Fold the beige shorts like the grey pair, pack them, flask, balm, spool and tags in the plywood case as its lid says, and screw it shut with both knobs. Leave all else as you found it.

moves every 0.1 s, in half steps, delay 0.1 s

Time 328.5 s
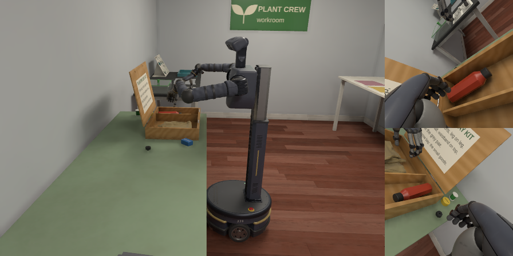C519 R487642920487599493412486454072t515503625i521590625m504590626r487591622l473591609e591596927 L465651827478597509528515405071t515496624i521410626m504410625r487409622l473408608e494610717

L529488402499488494500i500499500m500498500r500499500l500498499
L527490403499490494500t500501500i500499500
L527492403497490495500t500501500i500498500r500499500
L527496403497488495500r500499500
L527500403500486496500t500501500m500499500r500499500l499496499
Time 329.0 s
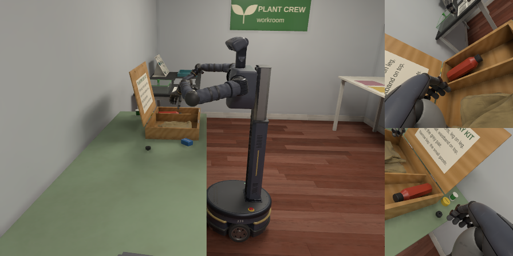C519 R487642920487599493412486454072t515503625i521590625m504590626r487591622l473591609e591596927 L473648800481598506538513409075t515498625i521408626m504408625r487408622l473409609e503609693

L526504402500486496500r500499500e556488416
L525506402498486496500t500501500i500499500m500499500r500499500e561486417
L525506402498486496500t500501500r500499500
L526508402500484496500t500502500i500499500m500499500r500499500l500499500
L526508402500486496500t500501500r500499500
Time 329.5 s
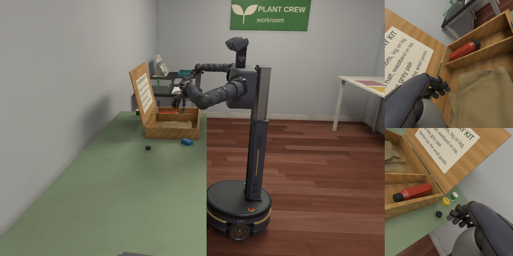C519 R487642920487599493412486454072t515503625i521590625m504590626r487591622l473591609e591596927 L479649774484599504551512415077t515499625i521407626m504407625r487407622l472405607e521607671

L526510404498486496500t500501500i500499500m500499500r500498500l500499500
L524512405498486496500m500499500
L523518408500486496500t500501500i500498500m500498500l500498499
L524528414500486496500
L522536419499486498500t500502500i500498500m500498500r500498500
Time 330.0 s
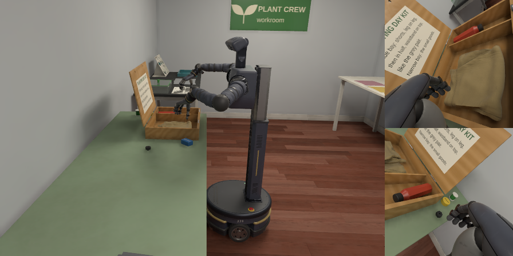C519 R487642920487599493412486454072t515503625i521590625m504590626r487591622l473591609e591596927 L486653748487599502562510422081t515501624i521405626m504405625r487405622l472404607e546604656

L520548429499488498500l500499500
L516560438499490498500t500502500i500499500m500498500l500499499
L511568452500494500500m500499500
L511570463500494500500
L507570474
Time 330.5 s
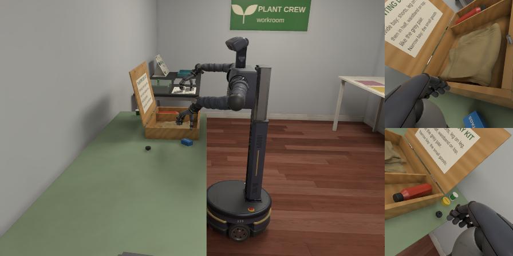C519 R487642920487599493412486454072t515503625i521590625m504590626r487591622l473591609e591596927 L490668732487599501569510428085t515503624i521403626m504403625r487403622l473405607e560602652

L504562482
L503538492
hold
L500500500
hold
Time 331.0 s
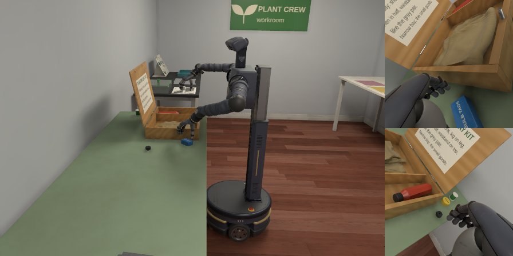C519 R487642920487599493412486454072t515503625i521590625m504590626r487591622l473591609e591596927 L491679729487599501570509429085t515504624i521403626m504403625r487403622l473406607e560604652

hold
L500500500
L500508500
L500522500
L500532500
L500536500
L500536500
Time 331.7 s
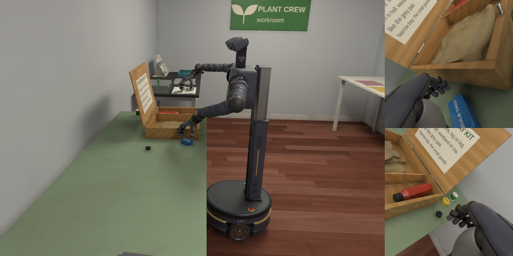C519 R487642920487599493412486454072t515503625i521590625m504590626r487591622l473591609e592596927 L491683729487599501570509429085t515504624i521403626m504403625r487403622l473406607e558606653

L500534500
L500526500
L500512500
hold
hold
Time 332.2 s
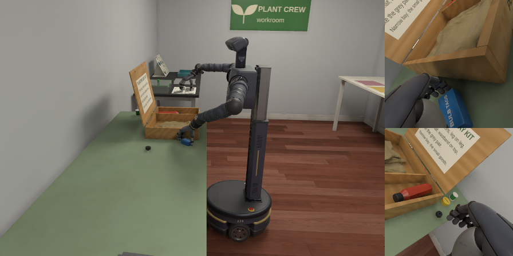C519 R487642920487599493412486454072t515503625i521590625m504590626r487591622l473591609e591596927 L491690729487599501570509429085t515504624i521403626m504403625r487403622l473406607e556608653

L500500500t500496500i500503500m500504500r500504500l500503501
Lt500495500i500504500m500505500r500505500
hold
Lt500496500i500503500m500505500r500505500
Lt500496500i500503500
Li500504500l499497499
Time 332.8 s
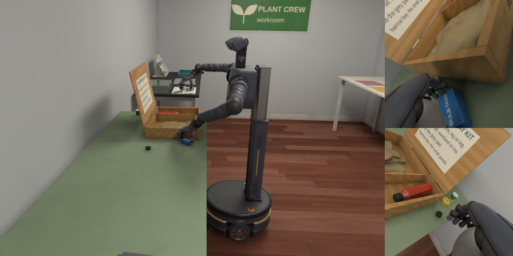C519 R487642920487599493412486454072t515503625i521590625m504590626r487591622l473591609e591596927 L491690729487599501570509429074t515498624i521408626m504409625r487409622l474412609e556608653

Lt500496500i500501500
Lt500499500i500501500
Lt500496500m500502500
Lt500492500i500503500m500503500r500505500l499502500
Lt500489500i500505500m500504500l499502500
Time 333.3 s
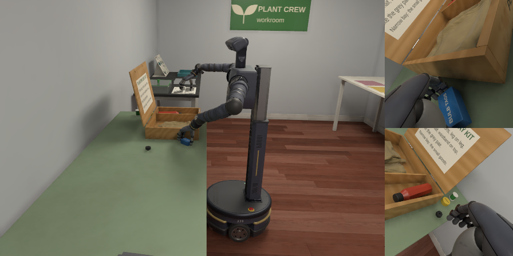C519 R487642920487599493412486454072t515503625i521590625m504590626r487591622l473591609e591596927 L491690729487599501570509429068t515494624i521411626m504411625r487412622l473412610e556608653

hold
Lt500489500i500506500m500506499r500503500l499500499
Ll499499498
hold
hold
hold
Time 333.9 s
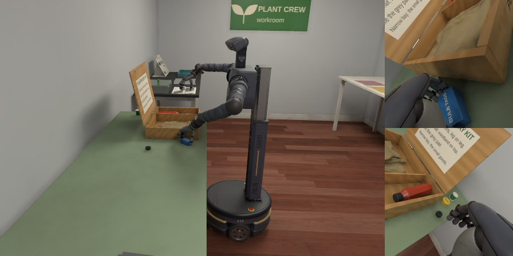C519 R487642920487599493412486454072t515503625i521590625m504590626r487591622l473591609e591596927 L491690729487599501570509429066t515493625i521412625m504412625r487417622l472417609e556608653

hold
L502484499
L501468497
L499460498
L499460498
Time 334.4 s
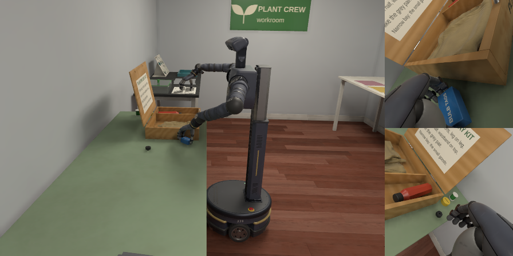C519 R487642920487599493412486454072t515503625i521590625m504590626r487591622l473591609e591596927 L491686728487599501570509429066t515493625i521412625m504412625r487417622l472416609e558606652

L502460499
L501462497
L502476499
hold
hold
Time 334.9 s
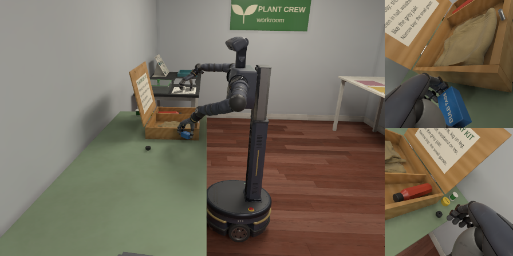C519 R487642920487599493412486454072t515503625i521590625m504590626r487591622l473591609e591596927 L491677728487599501570509429066t515493625i521412625m504412625r487417622l472416609e561603652

hold
hold
L497474508500502500500
L495446516500504500500
L496434527500506500500
L496436536500508500500
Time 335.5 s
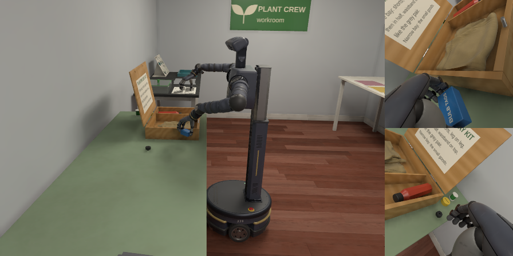C519 R487642920487599493412486454072t515503625i521590625m504590626r487591622l473591609e591596927 L491670730487599501569509428066t515493625i521412625m504412625r487417622l472416609e560602652

L491442549500512500500e461500506
L488448560500514500500
L488458573500516500500
L488468582500518500500
L487474589500518500500
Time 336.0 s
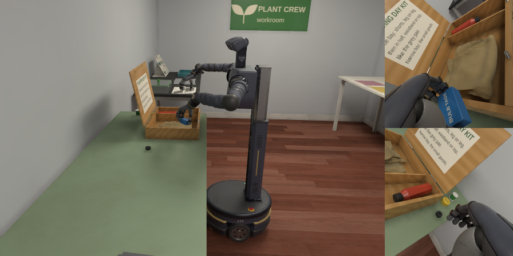C519 R487642920487599493412486454072t515503625i521590625m504590626r487591622l473591609e591596927 L488656746488599502559509420066t515493625i521412625m504412625r487417622l472416609e544604656

L485476595500516500500
L486482597500516500500
L489484598501518502500e410508561
L492486596501518502500e417506566
L495490597500516500500e421506574
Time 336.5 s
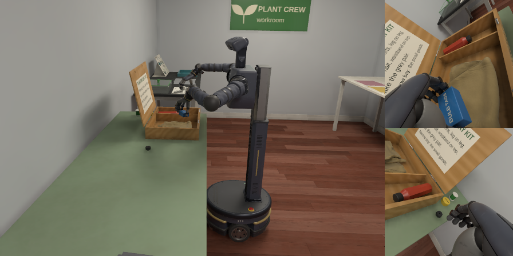C519 R487642920487599493412486454072t515503625i521590625m504590626r487591622l473591609e591596927 L485651772488599504545509411066t515493625i521412625m504412625r487417622l472416609e519608672

L498494598500516500500e426508580
L499496599500518500500e433508581
L500498598502518499500e441506583
L503500599503518501500e448504584
L503502599501518502500
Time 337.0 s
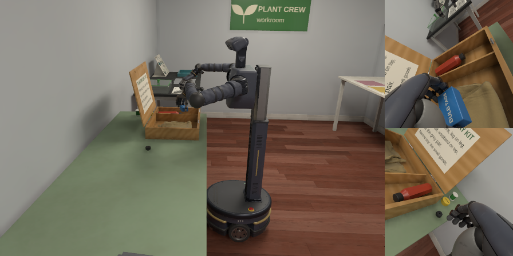C519 R487642920487599493412486454072t515503625i521590625m504590626r487591622l473591609e592596927 L485650798489599506530509405066t515493625i521412625m504412625r487417622l472416609e502609695

L503502599501518502500
L502502597500516500500
L502502597500516500500
L504506597501518502500
L506510596503518501500e486502592
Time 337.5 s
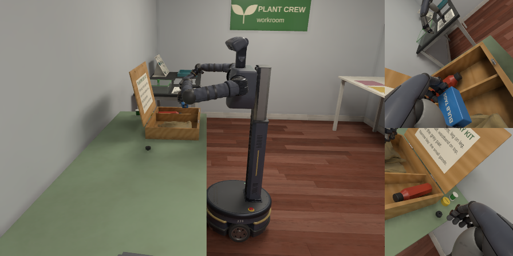C519 R487642920487599493412486454072t515503625i521590625m504590626r487591622l473591609e592596927 L486651825490599507514508401066t515493625i521412625m504412625r487417622l472416609e494611721

L507518593503516501500
L507524590501514502500
L508534583500512500500
L508542574502512499500
L506550560503510501500
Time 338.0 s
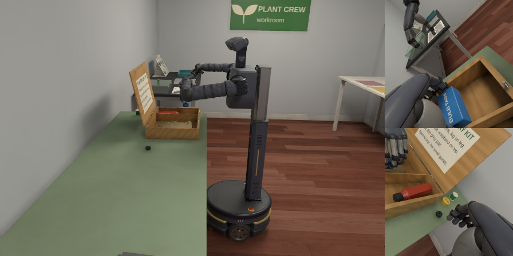C519 R487642920487599493412486454072t515503625i521590625m504590626r487591622l473591609e592596927 L488658849491599508501508400066t515493625i521412625m504412625r487417622l472416609e494615744

L506552546501506502500
L503554532
L502552521e512522523
L501532511
L501510502
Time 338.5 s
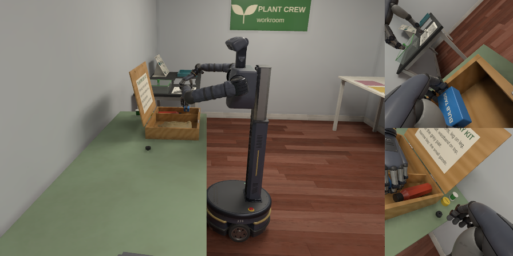C519 R487642920487599493412486454072t515503625i521590625m504590626r487591622l473591609e591596927 L489672860491599509497509400066t515493625i521412625m504412625r487417622l472416609e498621752

hold
hold
hold
hold
L503506501
L504516500
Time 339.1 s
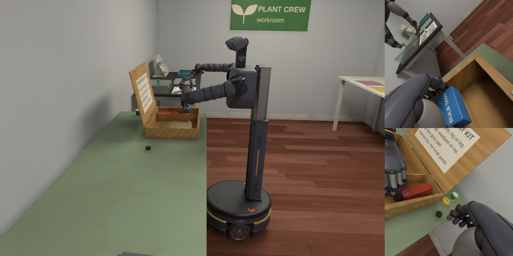C519 R487642920487599493412486454072t515503625i521590625m504590626r487591622l473591609e591596927 L489672860491599509497509400066t515493625i521412625m504412625r487417622l472416609e498621752

L506526499
L507532501
L507536501
L504536500
L502536499
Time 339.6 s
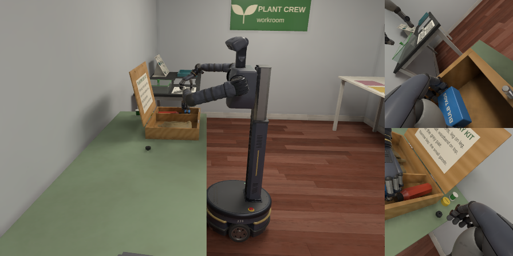C519 R487642920487599493412486454072t515503625i521590625m504590626r487591622l473591609e591596927 L491680860491599509497509400066t515493625i521412625m504412625r487417622l472416609e500626753

L500534500
L500530500
L499522498
hold
hold
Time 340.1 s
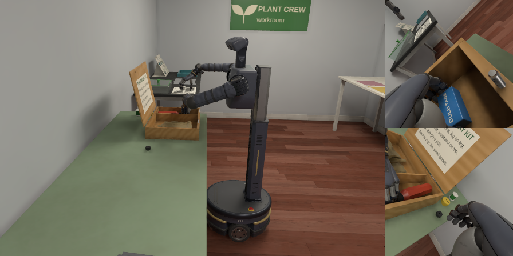C519 R487642920487599493412486454072t515503625i521590625m504590626r487591622l473591609e591596927 L491688860491599509497509400066t515493625i521412625m504412625r487417622l472416609e501630753

L500500500
hold
hold
hold
hold
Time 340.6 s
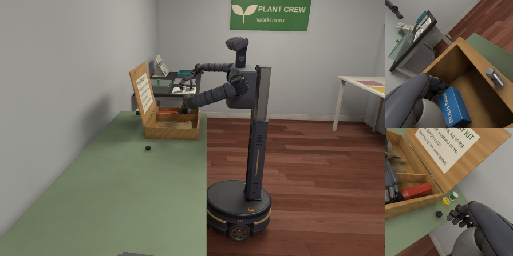C519 R487642920487599493412486454072t515503625i521590625m504590626r487591622l473591609e591596927 L491688860491599509497509400067t515494625i521412625m504412625r487417622l472416609e501630754

hold
Lt500495500i500503500m500502500
Lt500501500i500501500m500501500
Lt500502500i500498500m500498500r500498500l500498500
Lt500502500i500497500m500497500r500497500l500497500
Lt500503500i500496500m500496500r500495500
Ll500498500
Lr500493500l501496500
Ll501495499
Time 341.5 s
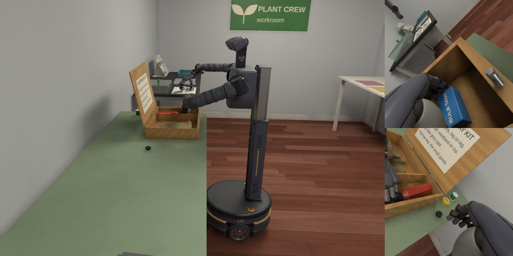C519 R487642920487599493412486454072t515503625i521590625m504590626r487591622l473591609e591596927 L491688860491599509497509400074t515497625i521408625m504408625r487412622l472411609e501630754

Lt500501500
Ll500497499
hold
hold
L500474500
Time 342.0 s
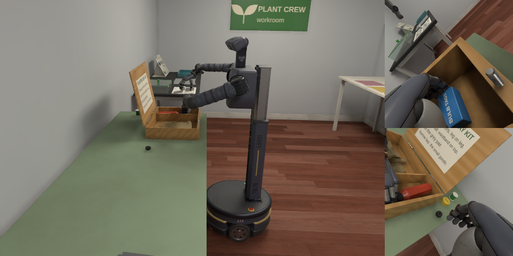C519 R487642920487599493412486454072t515503625i521590625m504590626r487591622l473591609e591596927 L491688860491599509497509400076t515498625i521408625m504408625r487408622l473406607e501630754

L500448500
L502436499
L501438497
L498440492500498500500
L495440487500496500500
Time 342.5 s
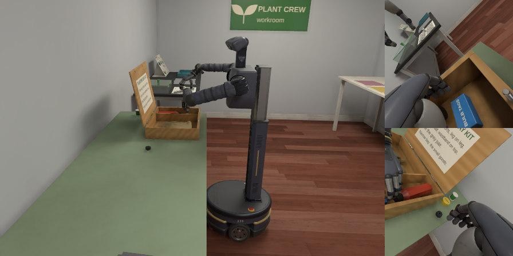C519 R487642920487599493412486454072t515503625i521590625m504590626r487591622l473591609e591596927 L491673859491599509497509400076t515499625i521408625m504408625r487408622l472405607e498623752

L496442484500496500500
L496440484499496498500
L496440484499496498500
L495446485500496500500e487460484
L497468490e491468491
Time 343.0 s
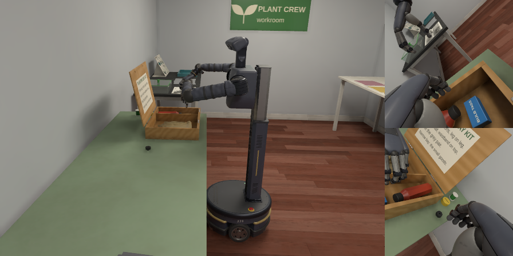C519 R487642920487599493412486454072t515503625i521590625m504590626r487591622l473591609e591596927 L490657855491599509501509400076t515499625i521408625m504408625r487408622l472405607e495614747

L498488496e496486497
hold
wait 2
Lt500502500i500498500m500499500r500501500
Lt500506500i501493500m501496500r500517497l501508503
Lt500510499i502492500m501491500r501539483l504534500
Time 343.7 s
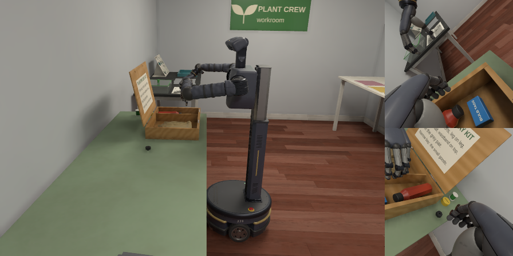C519 R487642920487599493412486454072t515503625i521590625m504590626r487591622l473591609e591596927 L489656855491599509501509400077t515500625i521407626m504407625r487408622l472406607e494612747

Lt500511499i502492500m502488500r502548459l507554480
Li501494499m502490500r503534449l505546455
Lt500504499i501495499r501514463l502521454
Lr501502483l500502472
Lr500500495l500497492
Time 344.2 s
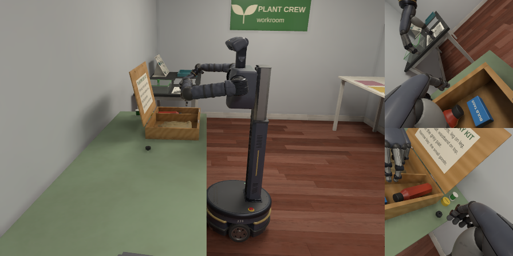C519 R487642920487599493412486454072t515503625i521590625m504590626r487591622l473591609e591596927 L489656855491599509501509400096t515511623i523397625m506394625r490460569l478462565e494613747

Ll500499497
Lr500500499l501500498
L496496484500496500500
L490492458500492500500
L483488435499486498500t500499501i500501501m500502500
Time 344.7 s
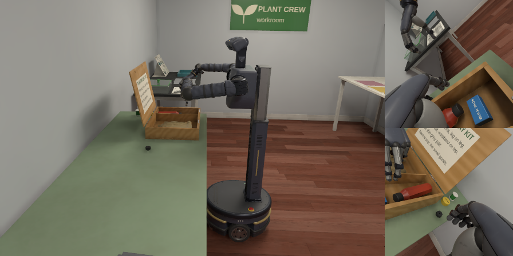C519 R487642920487599493412486454072t515503625i521590625m504590626r487591622l473591609e592596927 L488655851490599508504509400096t515512623i524394624m507394625r490460566l479461560e494612743

L480488420501482497500
L479486414500478496500t500498501i500502501m500503500
L479484410498476496500e502486416
L478484408498476496500t500498501i500503501m500501500e506482419
L476484404498478496500i500502500m500501500
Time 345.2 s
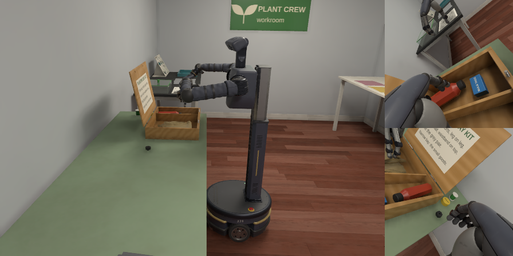C519 R487642920487599493412485454072t515503625i521590625m504590626r487591622l473591609e591596927 L483651828492599507524508403096t515510624i524397625m507397625r490460566l479461560e494610721

L476484403498478496500t500496501i500501500m500501500
L476484403499478498500t500492502i500502501m500504501r500500498l500500498
L476484403499478498500t500498500i500501500m500501500r501500500l500500499
L476484403498476496500t500496501i500504501m500503500r500500499l500500499
L474488403498476496500t500502500i500499500m500500499r500500501l500500501e535486427
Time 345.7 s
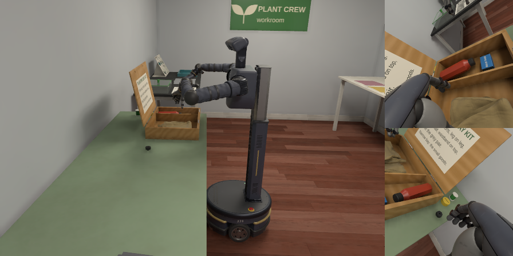C519 R487642920487599493412486454072t515503625i521590625m504590626r487591622l473591609e591596927 L476647802493600504544507411089t515504625i524401626m506399626r491460565l479461559e500608698

L472490404498478496500t500496501i500501500m500503500r499500500l501500500e538486429
L472494404498478496500t500500499m500503500r500500501l500500501e542490432
L470498405499476498500t500501500i499500500m500502500e544488435
L467500404499476498500t500497500i500502500m500504500r500499498l500500498e544492444
L466502405498476496500t500499499i500503499m500502500r500500501l501500500e544494449
